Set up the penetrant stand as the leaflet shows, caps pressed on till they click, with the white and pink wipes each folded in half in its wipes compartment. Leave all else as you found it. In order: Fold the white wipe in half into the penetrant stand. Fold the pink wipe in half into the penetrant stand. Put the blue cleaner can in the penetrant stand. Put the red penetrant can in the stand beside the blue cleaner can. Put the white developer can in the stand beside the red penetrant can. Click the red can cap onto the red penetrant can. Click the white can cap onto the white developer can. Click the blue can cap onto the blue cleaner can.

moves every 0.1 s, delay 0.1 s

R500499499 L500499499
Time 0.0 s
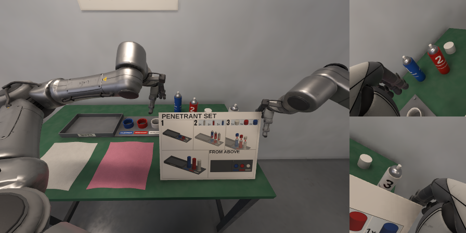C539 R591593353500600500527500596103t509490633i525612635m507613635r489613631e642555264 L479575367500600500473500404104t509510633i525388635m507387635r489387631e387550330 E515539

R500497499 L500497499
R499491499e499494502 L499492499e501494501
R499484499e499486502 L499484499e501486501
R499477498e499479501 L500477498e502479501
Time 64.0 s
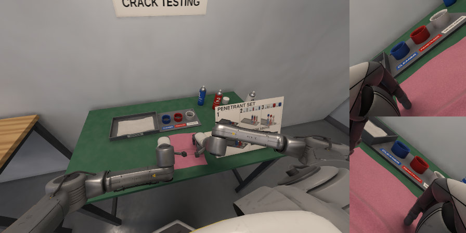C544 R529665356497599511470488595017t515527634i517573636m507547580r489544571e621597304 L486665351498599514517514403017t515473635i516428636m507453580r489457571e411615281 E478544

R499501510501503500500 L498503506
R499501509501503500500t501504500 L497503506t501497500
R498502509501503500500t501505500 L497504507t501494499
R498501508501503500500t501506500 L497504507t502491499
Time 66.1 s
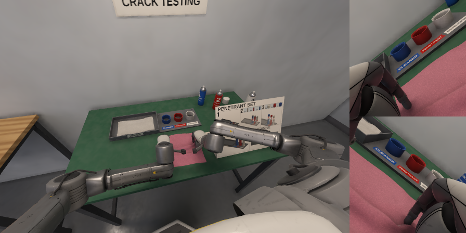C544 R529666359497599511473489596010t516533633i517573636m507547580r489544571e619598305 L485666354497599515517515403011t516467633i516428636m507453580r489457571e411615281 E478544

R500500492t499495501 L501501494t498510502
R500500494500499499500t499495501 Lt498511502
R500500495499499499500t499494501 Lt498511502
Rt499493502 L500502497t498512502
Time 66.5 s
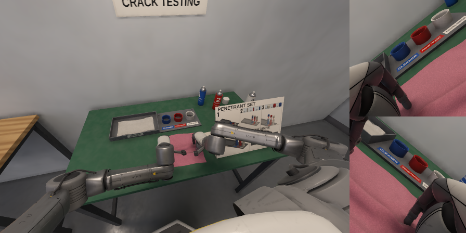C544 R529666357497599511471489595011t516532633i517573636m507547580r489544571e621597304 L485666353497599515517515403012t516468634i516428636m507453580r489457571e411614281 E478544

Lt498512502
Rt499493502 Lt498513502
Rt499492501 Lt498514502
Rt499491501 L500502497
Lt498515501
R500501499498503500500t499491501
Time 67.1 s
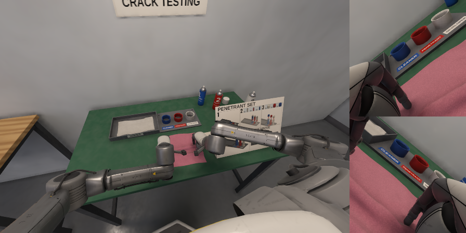C544 R529666357497599510470490595013t515530634i517573636m507547580r489544571e621596305 L485666353497599515517515403013t515469634i516428636m507453580r489457571e411614281 E478544

R501501499496505499500e495506502 Lt498515501
R501501499495505498500
R500501500496505499500t499492501
R500501500496505499500
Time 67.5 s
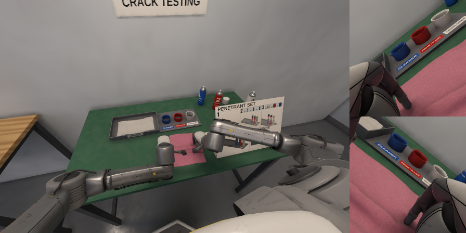C544 R530666357499600504476495597016t515527634i517573636m507547580r489544571e619598306 L485666353497599515517515403016t515472634i516428636m507453580r489457571e411614281 E478544

Rt499495501
hold
Lt498512502
Rt500497500
hold
R499499498t501503500i500498500
R499495498500499500500t501508499i501493499m500500499r500500499
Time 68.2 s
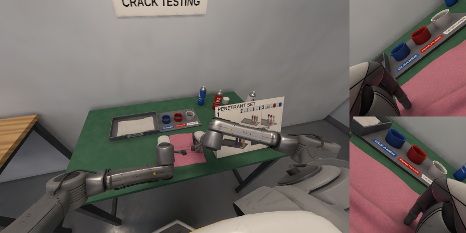C544 R530666357500600502480498598017t515526634i517573636m507547580r489544571e618598307 L485665353497599515517515403016t515472634i516428636m507453580r489457571e411614281 E478544

R498491497500498500500t502516496i502486496m500500497r500500497
R497490495500497500500t502520494i502482494m500500496
R496493494499496500500t500497501i499505501m500500501r500500501
R497498495498496499500
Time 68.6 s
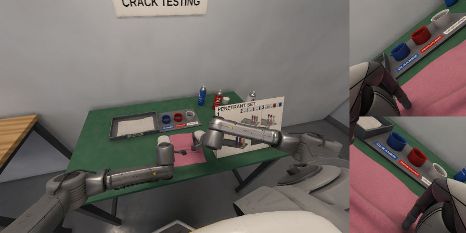C544 R529663356500600501477499597000t517540631i518559632m507547578r489544569e619597307 L485665353497599515517515403016t515472634i516428636m507453580r489457571e411614281 E478544

R498502498497498499500
R499504500497499499500
R499505500497500499500
R499505499
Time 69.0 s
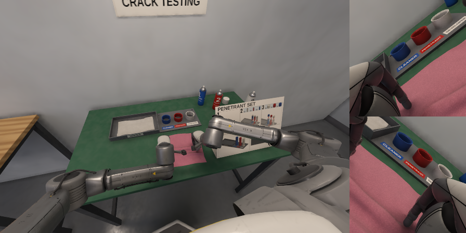C544 R528664355501600498473503596011t515531634i517570635m507547580r489544571e618596309 L485665353497599515517515403016t515472634i516428636m507453580r489457571e411614281 E478544

R499504499499500500500
hold
Lt498511501
hold
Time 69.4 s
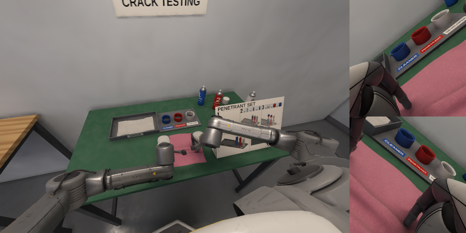C544 R528666355501600496473505596012t515531634i517570635m507547580r489544571e617596309 L485665353497599515517515403016t515472634i516428636m507453580r489457571e411614281 E478544

Ri499501500
R500500498
R500500497499500500500
R501500496 L499502498499500500500t498514501i500498500
R501500495499500499500 L498501498495500499500
R501500494500500500500t500498500i500501500 L498500499492500499500i500498500
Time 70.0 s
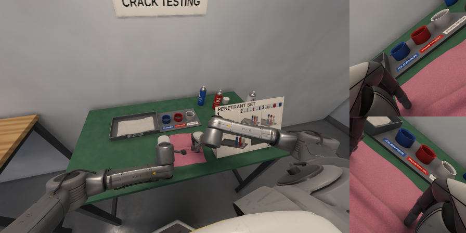C544 R528666355501600495473505596013t515530634i516572635m507547580r489544571e618596309 L485665353498599513518513402017t515473634i516427636m507453580r489457571e411614281 E478544

R500498496503500501500i500501500 L498500501493501499500
R500497497505500501500 L499500501495501499500t501496500i500504500
R500497497505500501500 L499500500497500499500t502490499i500506500
Rt500504500i500496500 L500499499498500500500
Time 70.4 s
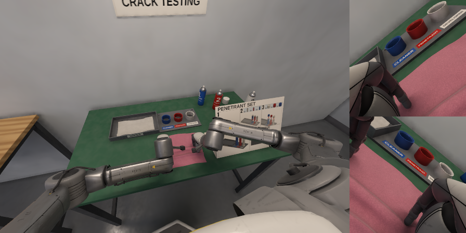C544 R529665354500600499473501596015t515529634i516573636m507547580r489544571e619596307 L485666353500600503517503402024t513481635i517427636m507453580r489457571e411613282 E478544

R500500498502500500500t501506500i501495500 L500499498t501492499i500506500
Ri501494500 L500500497t501495500i501506500
R499500499t501505500i501494500 L500500496i501506500
R498499501t501504500i500494500 L500499496t501496500i501506500
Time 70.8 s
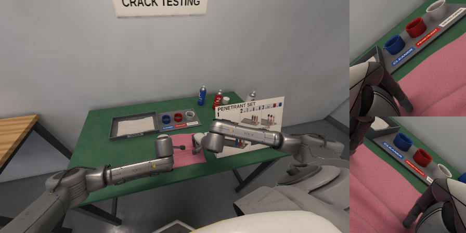C544 R529666353500600502473498596008t516533634i517569636m507547580r489544571e619597306 L485666353499600502517502401011t515471634i517434636m507453580r489457571e411612283 E478544

R498499502t501504500i500494500 L500499496t501496500i500506500
R499500501t501504500i501494500 L500500496t501495500i500506500
R499500501501500501500t501504500i501494500 L500500496t501495500i501506499
R499499501t501504500i501494500 L500499497501500500500t501495500i501506499
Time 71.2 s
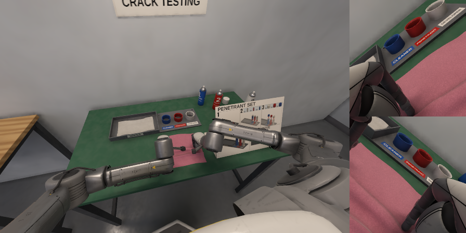C544 R528666354500600502473498596000t517539634i517561636m507547580r489544571e619597307 L485666351499600502517502401002t516465634i517441636m507453580r489457571e411613282 E478544

R499499501t501504500i501494499 Lt501495500i501506499
R499499501t501505500i501493498 L499499499t501495500
Rt501505500i501494498 Lt501495500i500503499
Lt501494500
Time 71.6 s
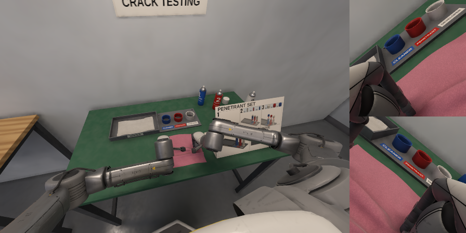C544 R528666356499600502473497596000t517540635i518556636m507547580r489544571e619597307 L485666351499600503517503401000t517461635i518445636m507453580r489457571e411613282 E478544

Rt500502499 Lt501493500
Rt501504499i500499500 Lt501492498i501505499
Rt502516495i501489496m500500499r500500499 Lt502479492i503519492m500500498r500500498
Rt504528489i504478489m500500496r500500497 Lt504468486i506531485m500500496r500500497
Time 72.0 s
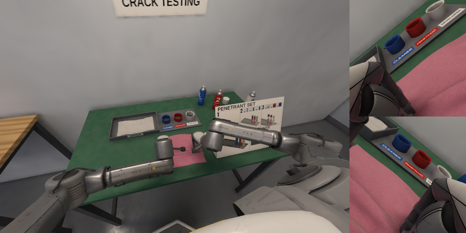C544 R528666356499600503473497596000t517542635i518556636m507547580r489544571e619597307 L485666351499600503517503401000t517460636i518444636m507453580r489457571e411613282 E478544

Rt504534483i506469483 Lt505462482i506534480r500500497
Rt504533484m500500496r500500497 Lt505461482m500500497r500500497
Rt504533484m500500497r500500497 Lt505461482i506533481m500500497r500500497
Rt504532484m500500497r500500497 Lt505462483m500500497r500500497
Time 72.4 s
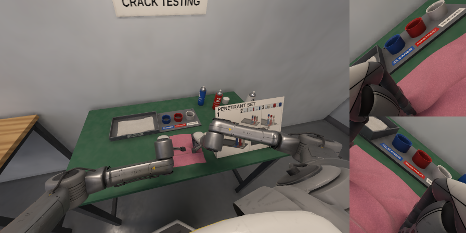C544 R528666356499600503473497596000t518546634i518555635m507547576r489544568e619597307 L485666351499600503517503402000t517460635i519446635m507453576r489457567e411613282 E478544

Rt504532484m500500497r500500497 Lt505462483m500500497r500500497
Rt504532484m500500497r500501497 Lt505462483m500500497r500499497
Rt504532484m500500497r500501497 Lt505462482m500500497r500499497
Rt504532484m500500497r500501497 Lt505462482m500500497
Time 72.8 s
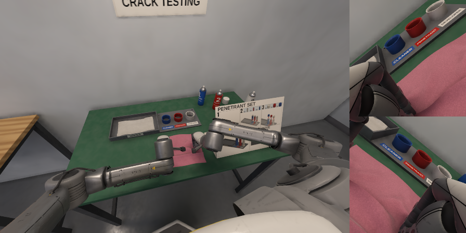C544 R528666356499600503473497596000t518546634i518556636m507547572r489544564e619597307 L485666351499600503517503402000t517460636i518445635m507452572r489456563e411613282 E478544

Rt504532484m500500497 Lt505462482m500500497r500499498
Rt504532484m500501498r500501498 Lt505462482m500499497
Rt504532484m500501498 Lt505462482r500499499
Rt504532484r500502499 Lt505462482r500498499
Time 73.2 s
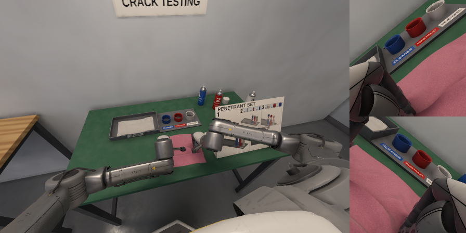C544 R528666356499600503473497596000t518546634i518556636m507548568r489545561e619597307 L485666351499600503517503401000t517460636i518445635m507452568r489455561e411613282 E478544

Rt504532484 Lt505462482
Rt504532484 Lt505462482
Rt504532484 Lt505462482
Rt504532484 Lt505462482
Rt504532484 Lt505462482
Rt504532484 Lt505462482
Rt504532484 Lt505462482
Rt504532484 Lt505462482
Rt504532484 Lt505462482
Rt504532484 Lt505462482
Rt504532484 Lt505462482
Rt504532484 Lt505462482
Rt504532484 Lt505462482
Rt504532484 Lt505462482
Rt504532484 Lt505462482
Rt504532484 Lt505462482
Rt504532484 Lt505462482
Rt504532484 Lt505462482
Rt504532484 Lt505462482
Rt504532484 Lt505462482
Rt504532484 Lt505462482
Rt504532484 Lt505462482
Rt504532484 Lt505462482
Rt504532484 Lt505462482
Rt504532484 Lt505462482
Rt504532484 Lt505462482
Rt504532484 Lt505462482
Rt504532484 Lt505462482
Rt504532484 Lt505462482
Rt504532484 Lt505462482
Rt504532484 Lt505462482
Rt504532484 Lt505462482
Rt504532484 Lt505462482
Rt504532484 Lt505462482
Rt504532484 Lt505462482
Rt504532484 Lt505462482
Rt504532484 Lt505462482
Rt504532484 Lt505462482
Rt504532484 Lt505462482
Rt504532484 Lt505462482
Rt504532484 Lt505462482
Rt504532484 Lt505462482
Rt504532484 Lt505462482
Rt504532484 Lt505462482
Rt504532484 Lt505462482
Rt504532484 Lt505462482
Rt504532484 Lt505462482
Rt504532484 Lt505462482
Rt504532484 Lt505462482
Rt504532484 Lt505462482
Rt504532484 Lt505462482
Rt504532484 Lt505462482
Rt504532484 Lt505462482
Rt504532484 Lt505462482
Rt504532484 Lt505462482
Rt504532484 Lt505462482
Rt504532484 Lt505462482
Rt504532484 Lt505462482
Rt504532484 Lt505462482
Rt504532484 Lt505462482
Rt504532484 Lt505462482
Rt504532484 Lt505462482
Rt504532484 Lt505462482
Rt504532484 Lt505462482
Rt504532484 Lt505462482
Rt504532484 Lt505462482
Rt504532484 Lt505462482
Rt504532484 Lt505462482
Rt504532484 Lt505462482
Rt504532484 Lt505462482
Rt504532484 Lt505462482
Rt504532484 Lt505462482
Rt504532484 Lt505462482
Rt504532484 Lt505462482
Rt504532484 Lt505462482
Rt504532484 Lt505462482
Rt504532484 Lt505462482
Rt504532484 Lt505462482
Rt504532484 Lt505462482
Rt504532484 Lt505462482
Rt504532484 Lt505462482
R500494499t503524488i505476487m500500502r500499501 Lt505462482
R500488499t499502497i501497497m500499506r500498505 Lt505462482
R500486500500502500500t496482500i498519500m500498509r500496508 L500496500t505462482
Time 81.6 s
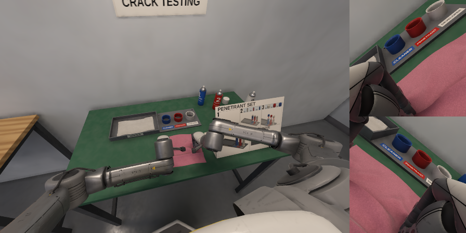C544 R528665356499600503473497596000t518546634i518556636m507548568r489547560e619597307 L485666351499600503517503401000t517460636i518445635m507451568r489453560e411613282 E478544

R500488502500504499500t496477501i498524501m500499506r500498507 L499491501t505462482
R500490503500505499500t496479501i498522501r500499506 L499487501t505462482
R500491503500506500500m500500502r500500504 L499486501t505462482e498492506
R500494501m500499504 L499485501t505462482
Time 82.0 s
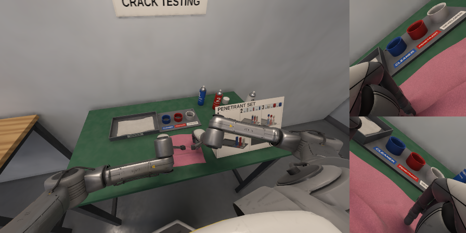C544 R528660357500600502478498598020t514526635i516577636m507547576r489544569e618595309 L485663352499600503517503401000t517460636i518445635m507451568r489453560e411612282 E478544

Rm499500504 L499485501t505462482
L499485501t505462482
L499486501t505462482
L499487501t505462482
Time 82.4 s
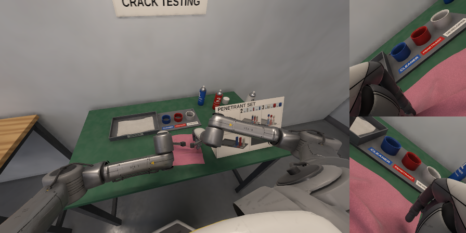C544 R529659357500600502481498598025t514522634i516580635m507546580r489543571e618595309 L485657353499600503517503401000t517460636i518445635m507451568r489453560e410609285 E478544

L499487501t505462482
L499490500t505462482
Lt505462482
Lt505462482
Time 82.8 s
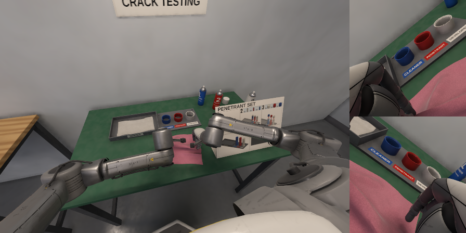C544 R529659357500600502481498598025t514522634i516580635m506547580r489543571e618595309 L485652353499600503517503402000t517460636i518445635m507451568r489453560e410608286 E478544

Lt505462482
Lt505462482
Lt505462482
Lt505462482
Lt505462482
Rt500499500 Lt505462482
R499498499498501499500t499496500i500503500 L500497499t505462482
R499497499496501499500t499495500i500504500 L501494499t505462482
R499497499495500499500i500504500e497500504 L501492499t505462482
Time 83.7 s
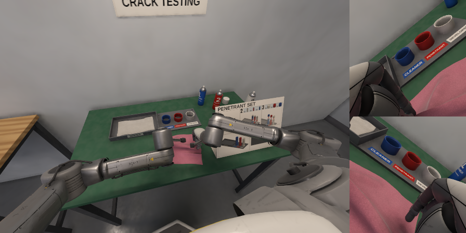C544 R529659357500600501482499598026t514521634i516581635m506547580r489543571e618595309 L485652353499600503517503402000t517460636i518445635m507451568r489453560e410608286 E478544

R499497499495500499500 L501491499t505462482
R499498499495500499500 L501491499t505462482
R499498499495500499500 L501491499t505462482e501494505
R499497499495500499500 L501492499t505462482
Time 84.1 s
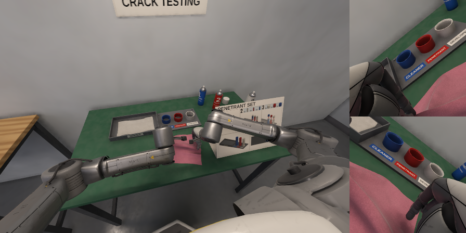C544 R528658357501600494482506598032t513517634i516585635m506547580r489543571e616595311 L485649354499600503517503402000t517460636i518445635m507451568r489453560e410607287 E478544

R499497499495500499500 L501492499t505462482
R499497499495500499500 L501492499t505462482
R499498499495500499500 L501492499t505462482
R499498499 L501494499t505462482
